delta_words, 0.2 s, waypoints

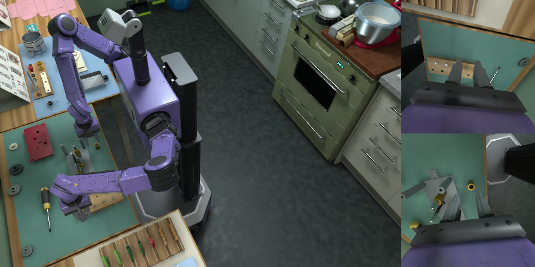R -485 1227 904, 0 100 0, 90 0 44, 36. L -429 1168 522, 1 100 0, -90 1 -44, 29. Base. Camera 1309, 1 79 61, 100 -1 0

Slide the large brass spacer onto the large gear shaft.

R right 5 down 23 away 14 tipaway 0 L right 0 B500500500
